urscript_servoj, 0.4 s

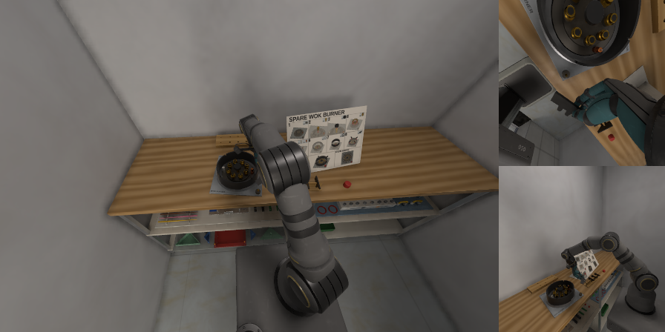R joints -28 35 -19 83 -5 83 3, 424 55 148, -78 -32 -53, 59 -12 -80, 0, tips 12 33 104, 20 45 105, 5 46 105. Torso joints 525. Base. Camera 17 154 693, 65 -5 -76, -7 -100 0
servoj([-0.4874, 0.6063, -0.3291, 1.4541, -0.0916, 1.4459, 0.0531])
rq_move(255)
set_thumb([0.012, 0.033, 0.104])
set_index([0.020, 0.045, 0.105])
set_middle([0.005, 0.046, 0.105])
set_torso([0.525])
set_base([0.000, 0.000, 0.0000])

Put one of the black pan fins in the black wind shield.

servoj([-0.3205, 0.6990, -0.1433, 1.2953, 0.0399, 1.5480, -0.5220])
set_thumb([0.014, 0.051, 0.096])
set_index([0.018, 0.035, 0.100])
set_middle([0.004, 0.037, 0.100])
set_base([0.000, 0.000, -0.0001])
